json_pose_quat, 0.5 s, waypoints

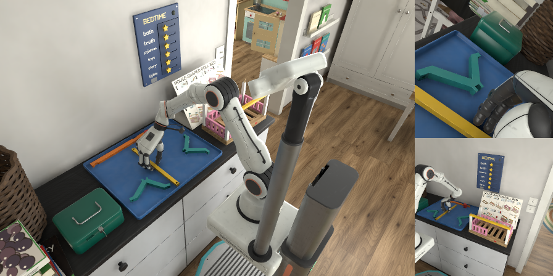R 604 107 27, 1 1 -100, 1 100 1, 24, tips 22 44 177, 34 90 178, 8 89 178, -14 57 93, -30 55 84. Base. Camera -237 675 1086, 49 -57 -67, -75 -66 2
{"arm": {"position": [0.604, 0.107, 0.027], "rotation": [0.003, 0.006, 1.000, 0.003], "gripper": 0.024, "thumb": [0.022, 0.044, 0.177], "index": [0.034, 0.090, 0.178], "middle": [0.008, 0.089, 0.178], "ring": [-0.014, 0.057, 0.093], "little": [-0.030, 0.055, 0.084]}, "base": [0.000, 0.000, 0.000]}

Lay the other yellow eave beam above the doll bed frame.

{"arm": {"position": [0.604, 0.107, 0.026], "gripper": 0.000, "thumb": [0.022, 0.049, 0.177], "index": [0.034, 0.080, 0.178], "middle": [0.008, 0.080, 0.178]}}
